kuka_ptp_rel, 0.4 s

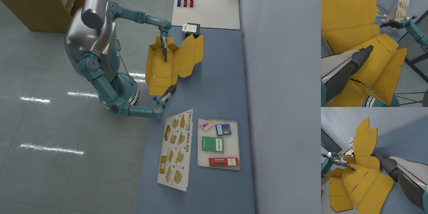R joints 50 37 -18 67 108 -86 5, 550 -224 838, -49 80 -34, 87 46 -16, 29, tips 56 104 74, 27 143 97, 4 153 102. L joints 51 36 -34 95 97 -83 30, 459 102 826, -70 -55 -45, -71 57 40, 30, tips 55 -104 75, 27 -144 97, 13 -153 103. Torso joints 180. Base. Camera 646 -769 1920, -7 35 -93, 99 13 -3

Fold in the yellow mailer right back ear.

R: PTP_REL {A1 -0.92, A2 -2.29, A3 -1.45, A4 2.31, A5 -1.14, A6 0.54, A7 0.58}
L: PTP_REL {A1 0.26, A2 -0.03, A3 -0.14, A4 0.07, A5 -0.19, A6 -0.17, A7 -0.03}
L: GRIP(28.9)
L: SET_middle({middle_x -4.1, middle_y -0.2, middle_z -1.5})
